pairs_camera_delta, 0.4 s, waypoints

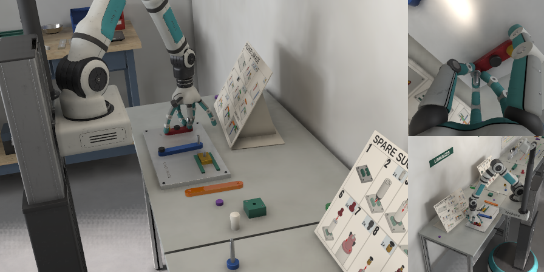R -57 -46 1902, 7 90 43, -23 -40 89, 17, tips 0 -16 146, 89 -28 145, 10 13 146, -10 14 146, -89 -29 145. Base. Camera 803, -7 -90 -42

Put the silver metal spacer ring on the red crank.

position x=-1 y=-1 z=+0 rotation rx=-0.1 ry=+0.1 rz=+0.2 grip=-1 thumb thumb_x=+0 thumb_y=-1 thumb_z=+0 index index_x=+1 index_y=+0 index_z=+0 middle middle_x=+0 middle_y=+1 middle_z=+0 ring ring_x=-1 ring_y=+0 ring_z=+0 little little_x=-1 little_y=+0 little_z=+0 | base forward=+0 left=+0 turn_left=+0.0
